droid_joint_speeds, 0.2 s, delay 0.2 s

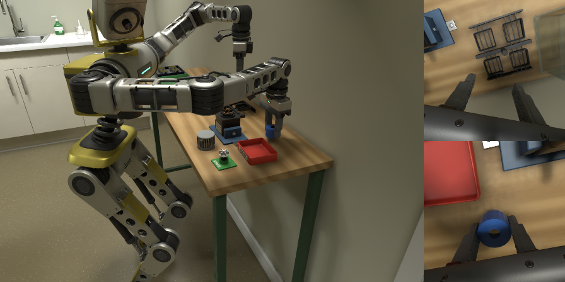R joints 90 2 -87 58 -91 92 -156, 524 18 38, 0 0 -100, -53 85 1, 45. L joints 133 56 -117 110 115 -92 49, 392 254 165, 0 0 -100, 0 100 0, 60. Torso joints 332. Base. Camera 482 -887 483, -16 86 -48, 99 17 -2

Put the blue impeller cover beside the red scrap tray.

[-0.02, -0.01, -0.02, -0.02, -0.01, -0.03, -0.01, 0.68, 0.00, 0.00, 0.00, -0.01, 0.00, 0.00, 0.00, 0.45, 0.000, 0.000, 0.000, 0.00]
